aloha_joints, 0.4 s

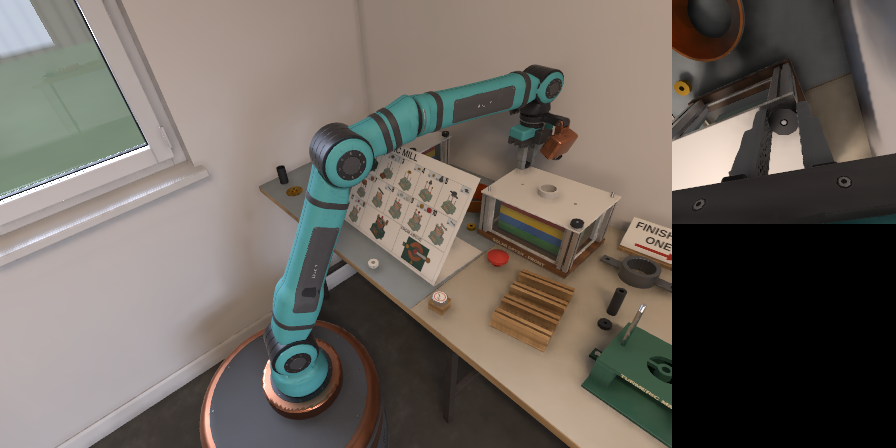R joints 9 20 73 0 87 86, 851 -123 169, 0 0 -100, 100 -9 0, 23. Base. Camera -32 -697 754, 33 73 -60, 85 -51 -15
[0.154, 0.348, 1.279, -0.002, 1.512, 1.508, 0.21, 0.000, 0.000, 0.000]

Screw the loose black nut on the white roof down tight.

[0.154, 0.350, 1.276, -0.001, 1.515, 1.902, 0.12, 0.000, 0.000, 0.000]
